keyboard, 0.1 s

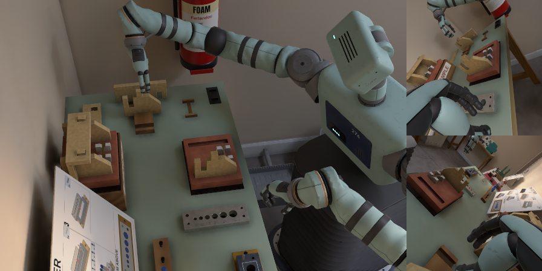R -171 939 1086, 1 100 -1, 16 -1 -99, 36, tips 13 15 105, 20 63 106, 6 63 105. L 189 958 657, 0 100 0, 76 0 -65, 23, tips 12 -21 104, 20 -57 105, 6 -58 105. Base. Camera 1931, 1 73 68, 100 -1 0

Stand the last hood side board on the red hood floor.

R> a3 f10 w4 L> x1
